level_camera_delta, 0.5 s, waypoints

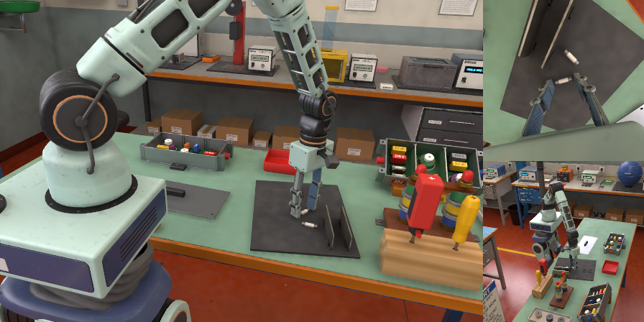R 180 521 785, 0 100 0, -78 0 -63, 50. Base. Camera 555, 1 45 89, 100 -3 0

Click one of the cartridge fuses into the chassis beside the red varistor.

R500500499500500500478 B500500500
